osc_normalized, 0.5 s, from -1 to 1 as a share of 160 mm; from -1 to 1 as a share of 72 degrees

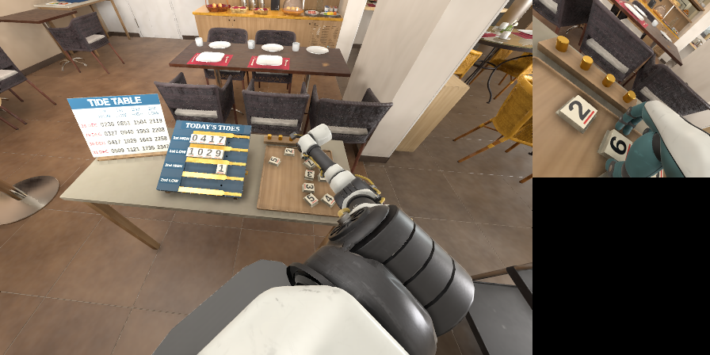R 448 -654 28, 0 0 -100, 71 -71 0, 45, tips 15 17 124, 24 77 126, 6 77 125, -10 40 66, -21 39 59. Base. Head -40 50. Camera 64 -56 674, 47 -41 -78, -64 -77 2

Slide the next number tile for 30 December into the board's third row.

[-0.001, 0.003, -0.029, 0.000, 0.000, 0.000, 0.06, 0.000, 0.016, 0.000, 0.000, -0.015, -0.005, 0.000, -0.016, 0.001, 0.000, 0.000, 0.000, 0.000, 0.000, 0.000, 0.000, 0.000, 0.000, 0.000, 0.000]
